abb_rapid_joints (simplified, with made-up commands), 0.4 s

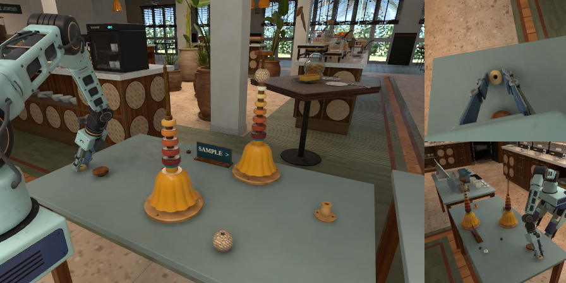R joints -29 63 4 79 49 35 -107, 504 448 27, -7 52 -85, 99 12 0, 37. Torso joints 332. Base. Camera -106 -493 524, 81 44 -38, 48 -88 0
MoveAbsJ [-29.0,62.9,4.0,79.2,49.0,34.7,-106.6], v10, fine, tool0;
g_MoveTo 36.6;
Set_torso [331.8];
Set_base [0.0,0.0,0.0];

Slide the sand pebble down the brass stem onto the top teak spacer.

MoveAbsJ [-29.2,61.9,3.8,79.7,48.7,35.0,-106.0], v10, fine, tool0;
g_MoveTo 27.3;
Set_base [0.0,0.1,0.0];
